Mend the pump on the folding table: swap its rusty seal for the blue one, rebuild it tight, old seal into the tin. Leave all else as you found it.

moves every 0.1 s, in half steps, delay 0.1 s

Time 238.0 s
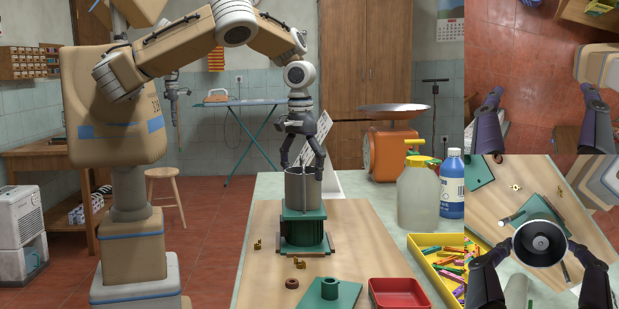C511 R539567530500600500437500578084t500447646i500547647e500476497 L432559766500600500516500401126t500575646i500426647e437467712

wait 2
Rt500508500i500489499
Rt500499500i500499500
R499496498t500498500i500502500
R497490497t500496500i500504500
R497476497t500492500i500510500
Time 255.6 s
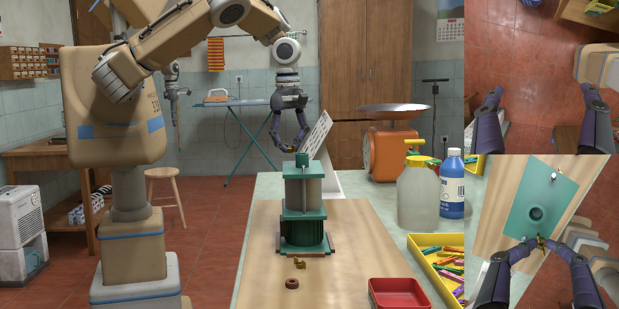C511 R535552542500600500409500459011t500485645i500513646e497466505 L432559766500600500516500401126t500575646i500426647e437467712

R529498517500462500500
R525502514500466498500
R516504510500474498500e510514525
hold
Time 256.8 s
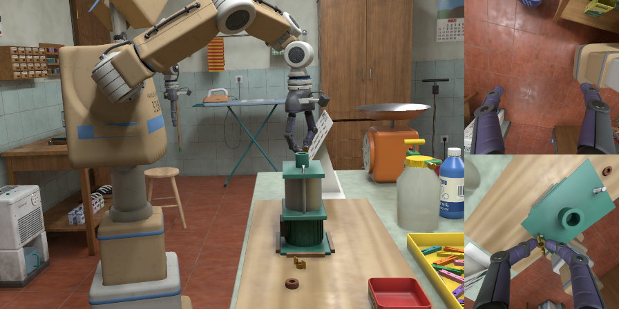C511 R541555545500600500422500437011t500485645i500513646e499469511 L432559766500600500516500401126t500575646i500426647e437467712

R497516497
hold
R499502498
R499498498
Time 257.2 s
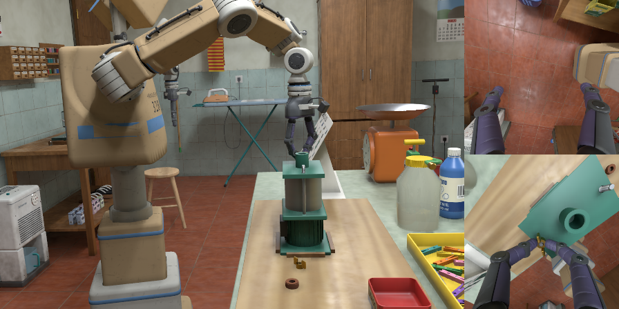C511 R541558545500600500422500437011t500485645i500513646e500470511 L432559767500600500516500401126t500575646i500426647e437467712

hold
R499498498500506500500
R499498498500544500500
R499498498500588500500
R499498498500612500500
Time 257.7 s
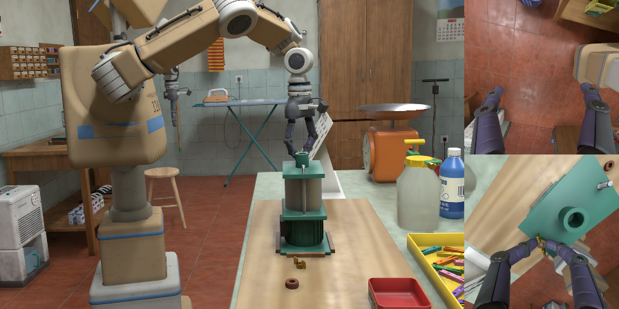C511 R541558545500600500411500454011t500486645i500513646e501472510 L432559767500600500516500401126t500575646i500426647e437467712

R497498497500606500500
R497500497500570498500
R499498498500530498500
R499498498500506500500
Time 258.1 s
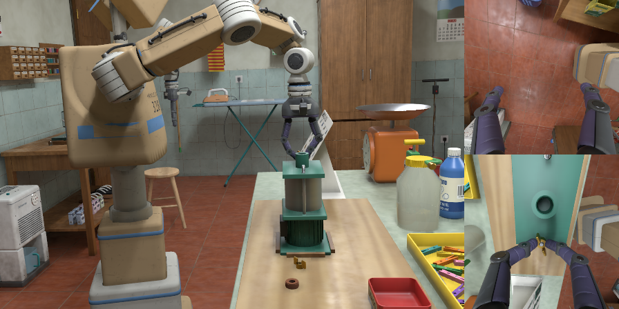C511 R541558545501600500401501514011t500486645i500513646e502475509 L432559767500600500516500401126t500575646i500426647e437467712

hold
hold
Rt500506498i500491497
R497496497t500502499i500497499
R497494497t500499500i500501500
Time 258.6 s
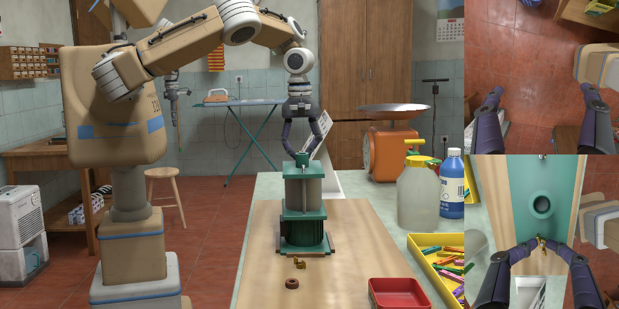C511 R541558545500600500401500514012t500486645i500514646e502475509 L432559766500600500516500401126t500575646i500426647e437467712

R497490497t500497500i500503500
R497476497t500495500i500505500e491480510
R497462495e485466513
R495448480500496500500i500504500
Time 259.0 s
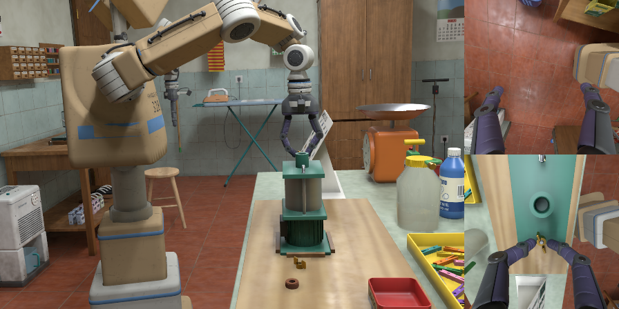C511 R541554545500600500401500514021t500481645i500518646e500471510 L432559766500600500516500401126t500575646i500426647e437467712

R490444458500490500500t500499500
R485464426500482500500t500499500
R481492401500476500500i500501500
R479508386500472502500
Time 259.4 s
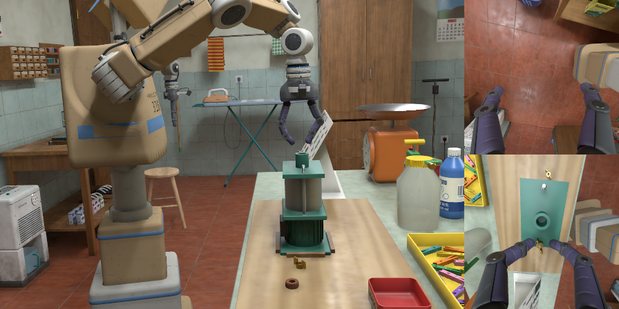C511 R539547532501600500400501502025t500479645i500520646e495466499 L432559767500600500516500401126t500575646i500426647e437467712

R477516385500472502500
R479526394500474500500t500499501
R479540402500476500500
R484564422500480500500
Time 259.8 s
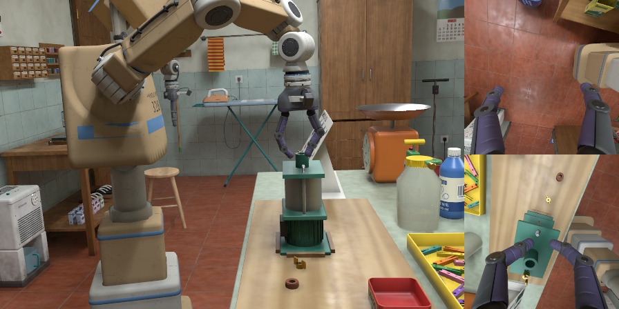C511 R535553511500600501401500484026t500478646i500521647e490469482 L432559766500600500516500401126t500575646i500426647e437467712

R488588439500486500500
R490602456498490500500e512568468
R492606465498492500500e515582471
R494606468500492500500e513584474
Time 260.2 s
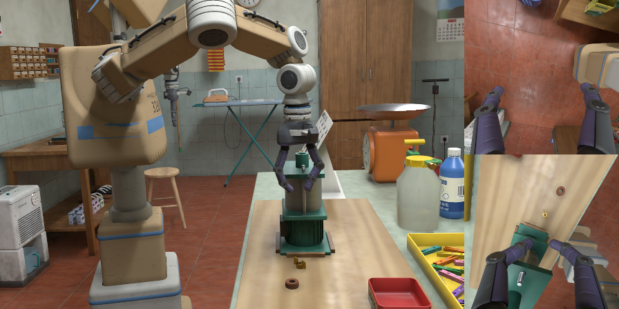C511 R533573501500600500403500475026t500478646i500521647e491482474 L432559766500600500516500401126t500575646i500426647e437467712

R494604468500494498500e507578479
R494598476500496498500e507568489
R494592484500498498500e509566498
R496572493e508556502
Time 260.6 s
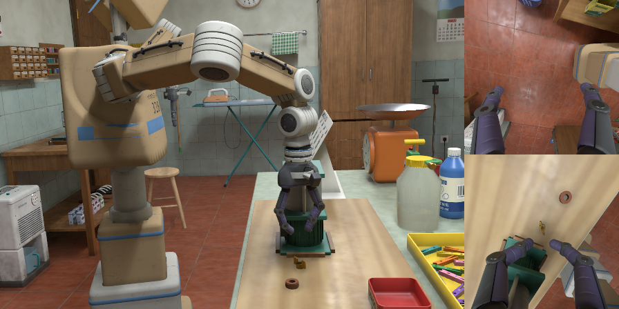C511 R532594496499600500404499471026t500478646i500521647e493497471 L432559766500600500516500401126t500575646i500426647e437467712

R497548497
R498524500
hold
hold
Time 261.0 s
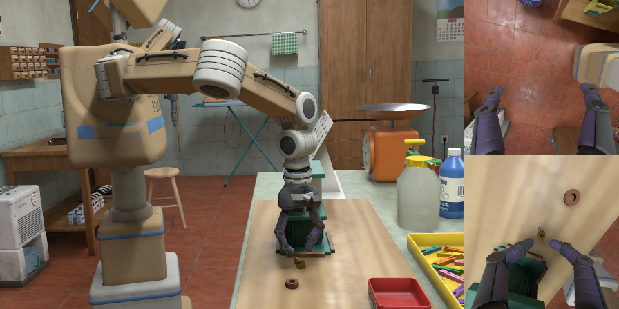C511 R532601496500600500404500471026t500478646i500521647e493501471 L432559766500600500516500401126t500575646i500426647e437467712

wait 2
R499508498500498500500
R497520497
R497528497
R499528498
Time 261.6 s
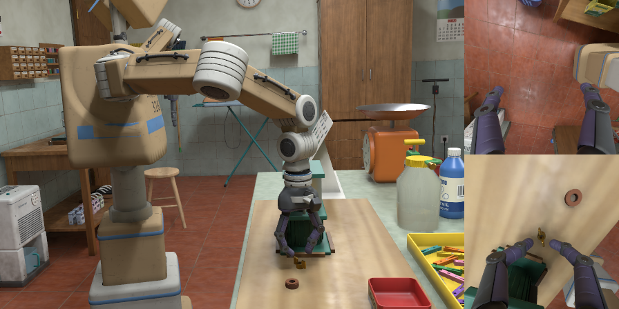C511 R532603496500600500404500471026t500478646i500521647e494503472 L432559766500600500516500401126t500575646i500426647e437467712

R499526498
R498520500t500506500i500495500
R498510500
R499504498t500506500i500495500
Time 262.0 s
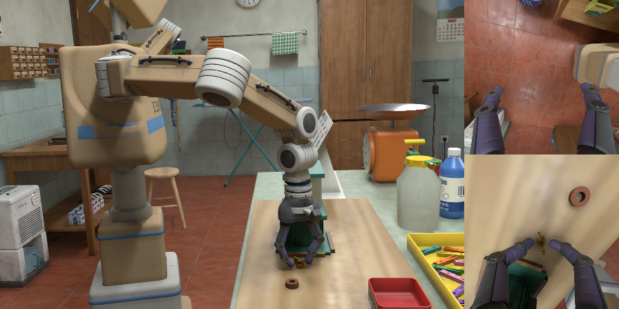C511 R532609496500600500404500471021t500481646i500519647e494506473 L432559766500600500516500401126t500575646i500426647e437467712

R499500498t500506500i500495500
Rt500506500i500495500
Rt500502499i500498499
Rt500504497i500493497
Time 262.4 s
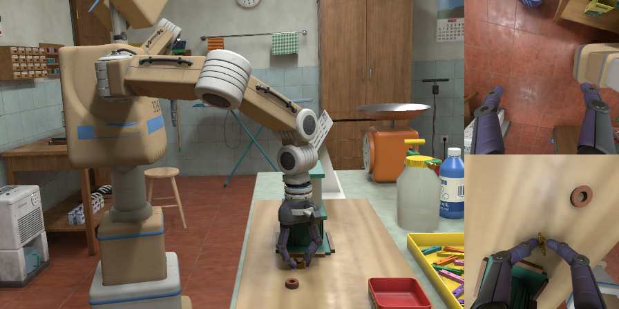C511 R532609496500600500404500471013t500486647i500516647e494506473 L432559766500600500516500401126t500575646i500426647e437467712

Rt500507496i500488495
R499496498t500509496i500487495
R498490500
R498478500
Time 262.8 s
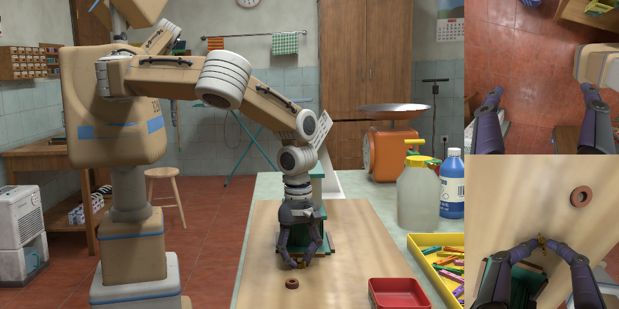C511 R532609495500600500404500471011t500487646i500514646e494506473 L432559766500600500516500401126t500575646i500426647e437467712

R498462500
R499440498
R499424498
R500414502500498500500
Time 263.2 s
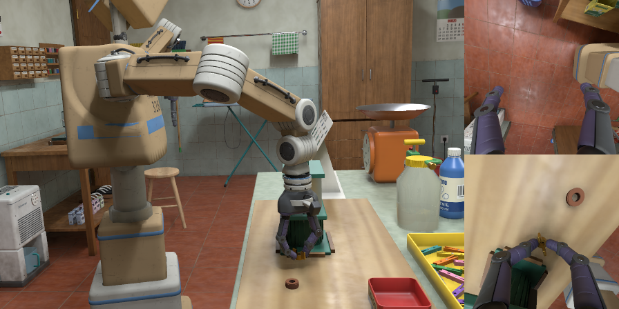C511 R532600495501600500404501471011t500487646i500514646e492500470 L432559766500600500516500401126t500575646i500426647e437467712

R501412506500494502500
R503402513500490502500
R505396520500488502500e502442517
R506394526500486502500e502430525
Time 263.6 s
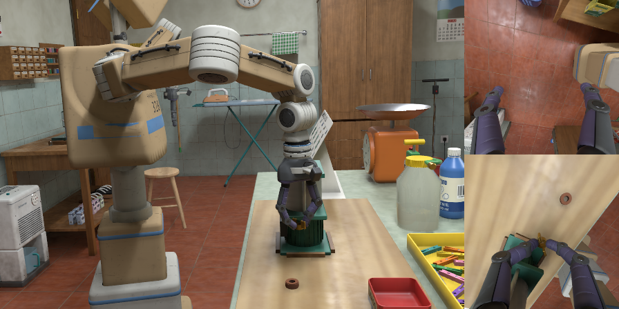C511 R533581497501600500406501466011t500487646i500514646e491490470 L432559766500600500516500401126t500575646i500426647e437467712

R506394526500484502500e500422533
R507396529500482500500e499424539
R508402533500480500500e501428548
R510426542500474502500e507442555
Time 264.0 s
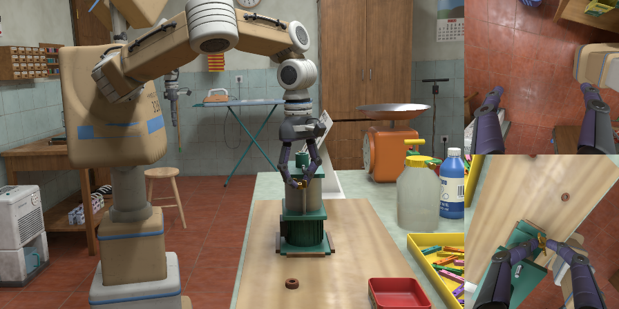C511 R535558504501600500411501454011t500487646i500514646e490475477 L432559766500600500516500401126t500575646i500426647e437467712

R515450549500470502500e514460559
R514482545500474502500e517482547
R510498533502480500500
R504504517502488500500
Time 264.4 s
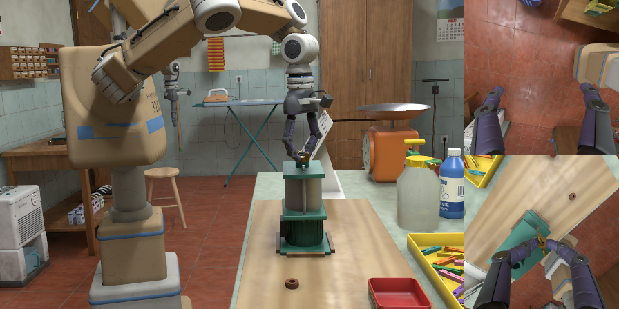C511 R538552513500600500420500440011t500487646i500514646e493469486 L432559767500600500516500401126t500575646i500426647e437467712

hold
hold
hold
R499504498
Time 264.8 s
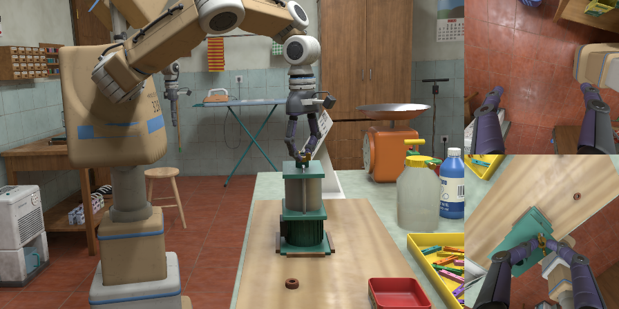C511 R538552515500600500422500437011t500487646i500514646e493470486 L432559766500600500516500401126t500575646i500426647e437467712

R500512498500500498500
R500516498
R499518498
R497518497
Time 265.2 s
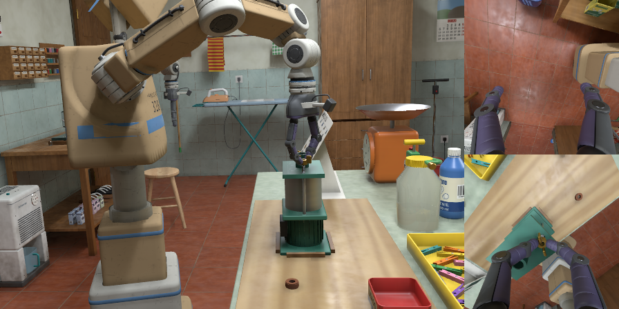C511 R539555515500600500423500437011t500487646i500514646e494471486 L432559766500600500516500401126t500575646i500426647e437467712

R497516497
R499508498
hold
hold
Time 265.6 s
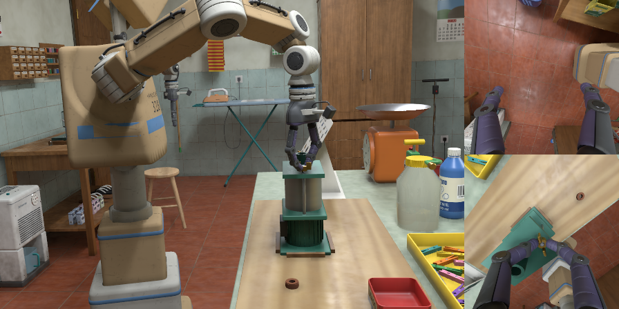C511 R538558515500600500422500437011t500487646i500514646e494473485 L432559766500600500516500401126t500575646i500426647e437467712

R499498498500544500500
R499500498500590500500
R499500498500614500500e506512501
R499498498500608500500e502500507
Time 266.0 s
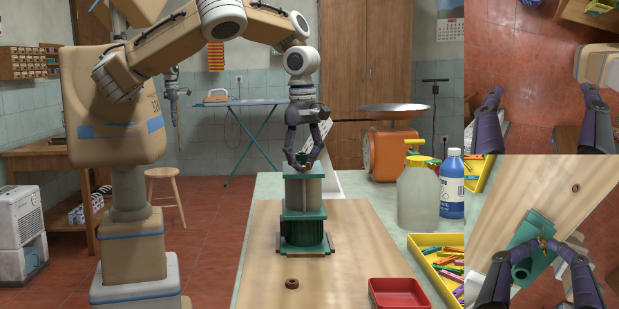C511 R538558515500600500404500471011t500487645i500514646e495475485 L432559766500600500516500401126t500575646i500426647e437467712

R499498498500572500500
R499498498500528500500
hold
hold
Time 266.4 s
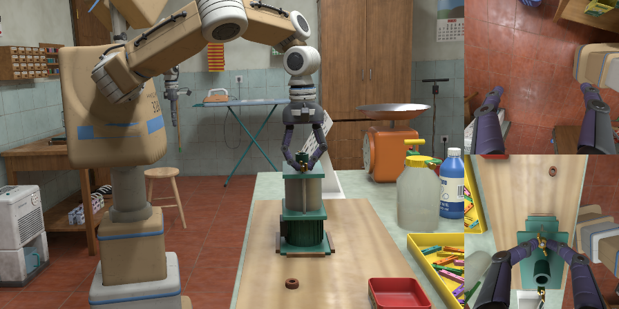C511 R538558515500600500401500513011t500487645i500514646e495474485 L432559766500600500516500401126t500575646i500426647e437467712

Rt500505498i500490496
R498496500t500502500i500496499
R498494500t500499500i500501500
R499492498t500497500i500503500
R497484497t500495500i500505500
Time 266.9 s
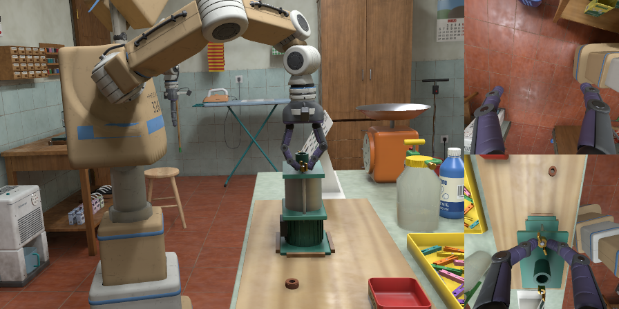C511 R539557515500600500401500513015t500485646i500517647e495474486 L432559766500600500516500401126t500575646i500426647e437467712

R497472497t500494500i500506500
R497454497t500495500i500503500e491472512
R500444498t500494500i500504500e488460522
R516454496500498500500t500484500i500515500e498470533
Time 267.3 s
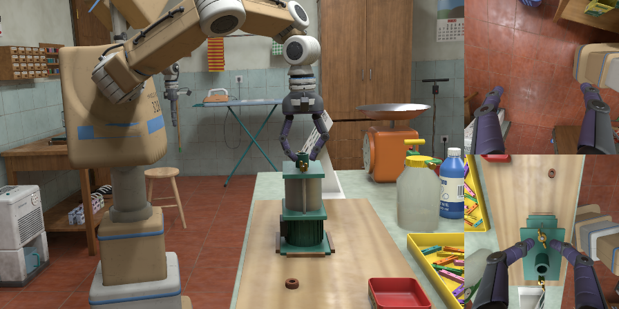C511 R539548515500600500401500513030t500477646i500523647e492469487 L432559766500600500516500401126t500575646i500426647e437467712

R532472494500496500500t500474500i500526500e510486542
R534494494500496500500t500473500i500528500
R524504496500496500500
R512504495
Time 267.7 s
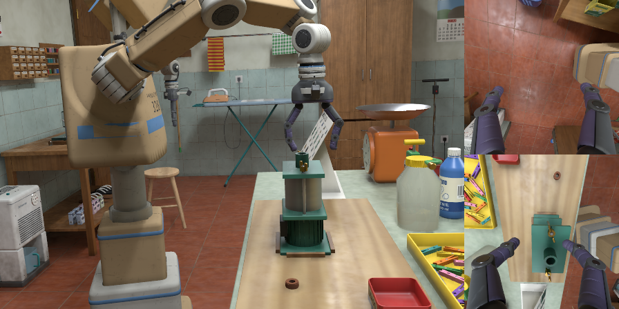C511 R545547514500600500401500510084t500449646i500550647e495467493 L432559767500600500516500401126t500575646i500426647e437467712

hold
hold
hold
R501510494
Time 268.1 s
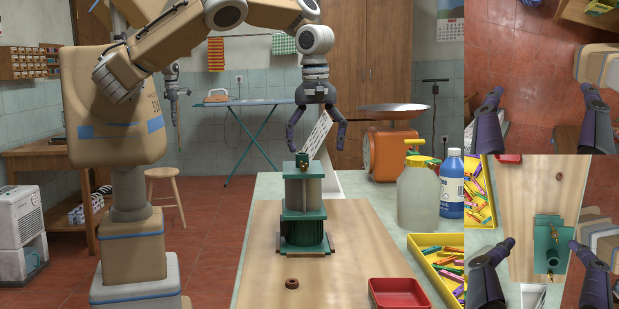C511 R545547514500600500400500510090t500447646i500553647e495468494 L432559766500600500516500401126t500575646i500426647e437467712

R505522489
R505532487
R504532491
R501530494
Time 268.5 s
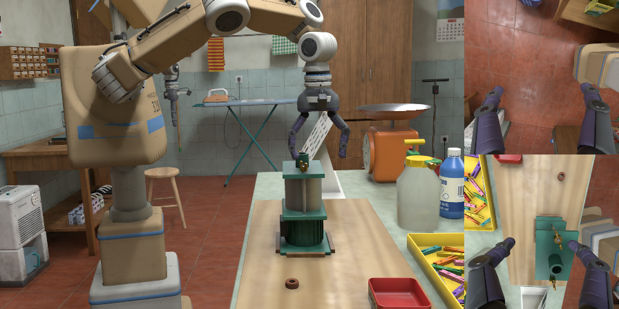C511 R547553512500600500400500510090t500447646i500553647e496471493 L432559766500600500516500401126t500575646i500426647e437467712

R499524498
R500512510
R503504521
R508500525
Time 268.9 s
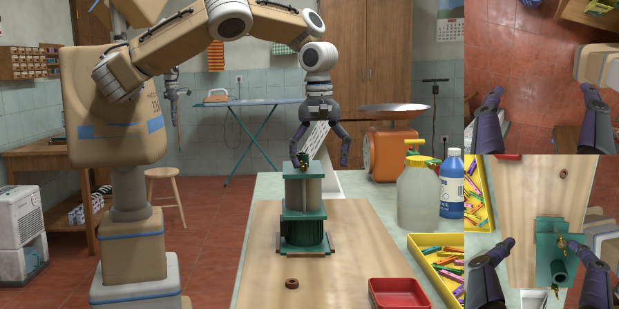C511 R548557515500600500400500510090t500447646i500553647e498473494 L432559766500600500516500401126t500575646i500426647e437467712

R516498520
R523498514
R527498507i500497500
R528498496i500495500
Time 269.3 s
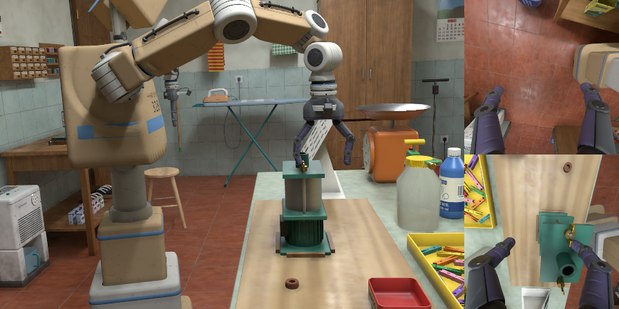C511 R553557518500600500400500510094t500447646i500557646e501475501 L432559766500600500516500401126t500575646i500426647e437467712

R524498485i500494500
R516498475i500493500
R508498467i500493501
R496498464i500493501
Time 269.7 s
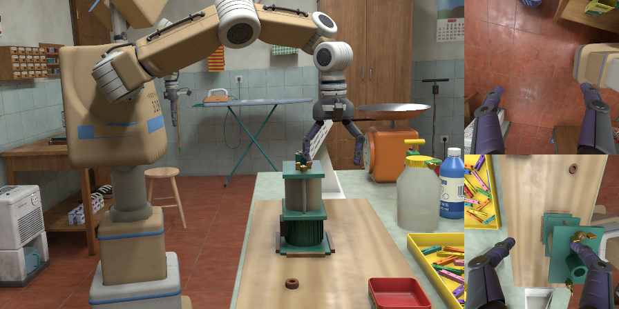C511 R556557514500600500401500510091t500447646i500554646e502476504 L432559767500600500516500401126t500575646i500426647e437467712

R488498466
R478498472
R472500479
R468500488i500503500
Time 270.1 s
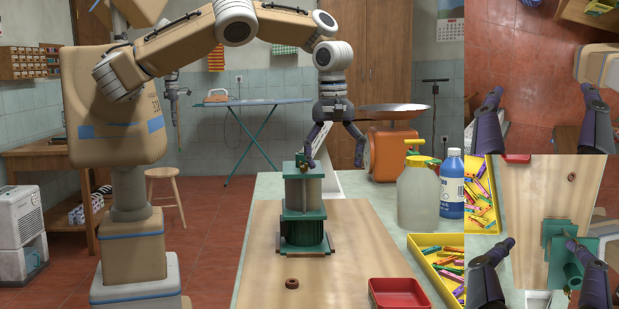C511 R553557509500600500401500510084t500447646i500547647e500475497 L432559766500600500516500401126t500575646i500426647e437467712

R466500498i500505500
R469500509i500507500
R477498519i500508499
R485498527i500509499
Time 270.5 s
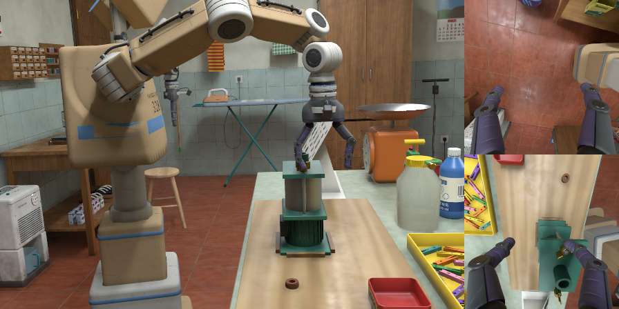C511 R548557511500600500400500510086t500446646i500549647e497473492 L432559766500600500516500401126t500575646i500426647e437467712

R494498532i500508499
R507498531i500507499
R516498529
R524498520i500501500
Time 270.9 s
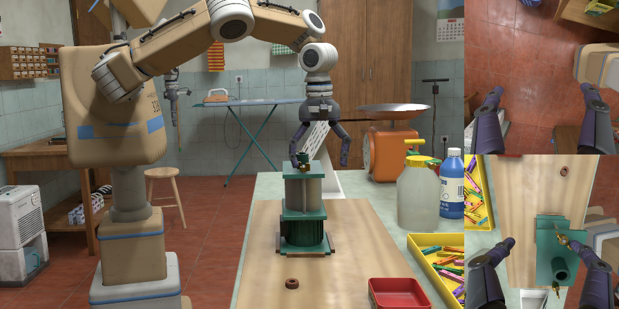C511 R549557516500600500400500510095t500447646i500558646e499474496 L432559766500600500516500401126t500575646i500426647e437467712

R527500509i500498500
R528500496i500495501
R524498487i500493501
R518498478i500491501
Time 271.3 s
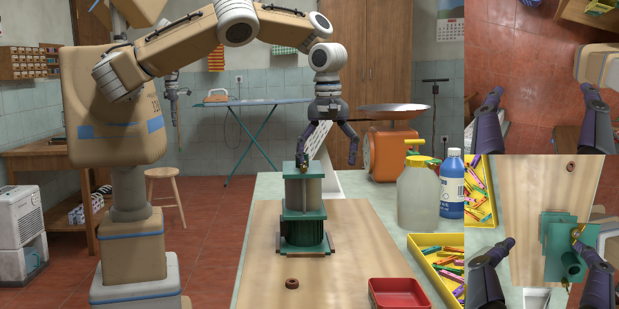C511 R554557517499600500400499510097t500447646i500560645e502476503 L432559767500600500516500401126t500575646i500426647e437467712

R512498470i500490501
R502498466i500489501
R490500465i500491501
R479500468i500494501
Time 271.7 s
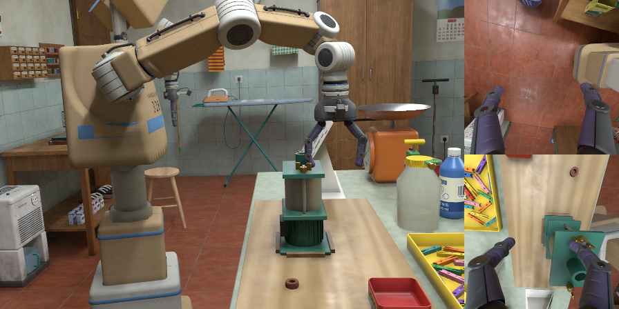C511 R556557512500600500401500510087t500446646i500550646e501477502 L432559767500600500516500401126t500575646i500426647e437467712

R471498474
R466498486i500501500
R466500496i500504500
R469500507i500506500
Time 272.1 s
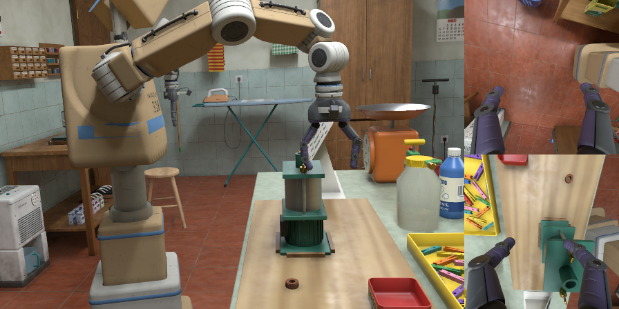C511 R551557509500600500401500510082t500446646i500545647e498474493 L432559766500600500516500401126t500575646i500426647e437467712

R476500515i500508500
R484498523i500510500
R491498529i500510499
R503498532i500508499
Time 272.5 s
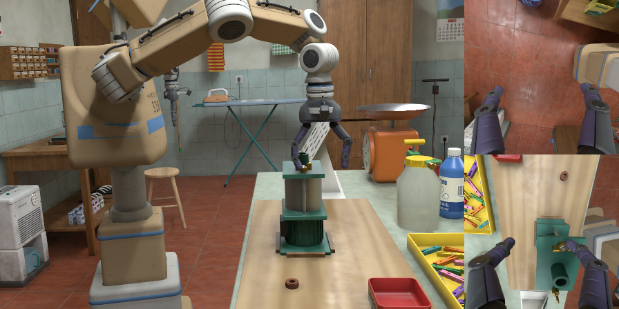C511 R547557513500600500400500510089t500446646i500552647e498474493 L432559766500600500516500401126t500575646i500426647e437467712

R513498530
R521498524i500502499
R526498513
R529498501i500496500
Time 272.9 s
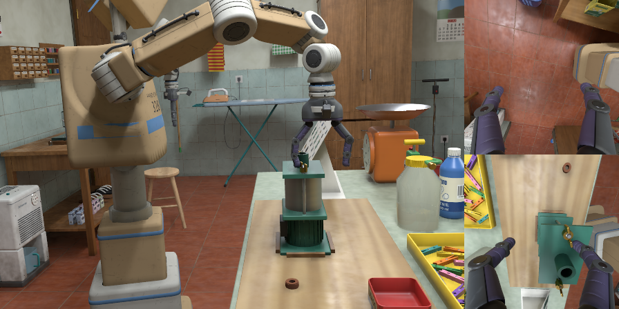C511 R551557518500600500400500510097t500447646i500560646e500475500 L432559767500600500516500401126t500575646i500426647e437467712

R527498490i500494501
R521498481i500492501
R515498473i500490501
R504500468i500489501
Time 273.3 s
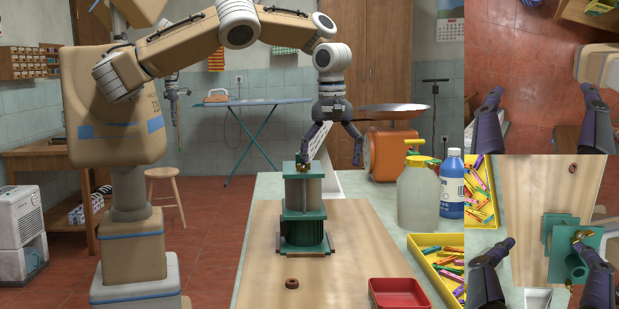C511 R556557515500600500401500510095t500447646i500558646e502477504 L432559767500600500516500401126t500575646i500426647e437467712

R493500463i500490501
R481498467i500493501
R474498473
R469498484i500500501
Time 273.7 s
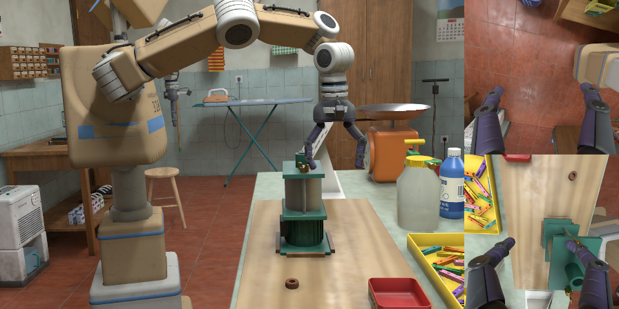C511 R554557510500600500401500510083t500446646i500547647e500476498 L432559766500600500516500401126t500575646i500426647e437467712

R467500492i500503500
R468500505i500505500
R472500512i500508500
R481500510i500509500
